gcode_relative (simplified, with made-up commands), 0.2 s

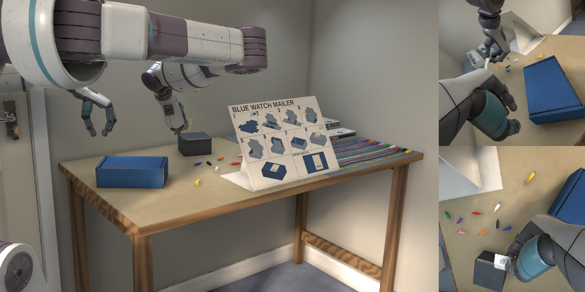R 842 -152 176, 92 5 -39, -37 -19 -91, 0, tips 22 49 152, 30 66 154, 6 69 156. L 660 100 161, 0 0 -100, -54 84 0, 18, tips 22 -39 153, 30 -77 155, 6 -78 155. Base. Camera -807 -721 557, 93 24 -26, 25 -97 1

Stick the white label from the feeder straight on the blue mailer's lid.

T1 G91 G1 X-44.0 Y16.8 Z1.3 A0.1 B0.2 C-2.5 S0.0
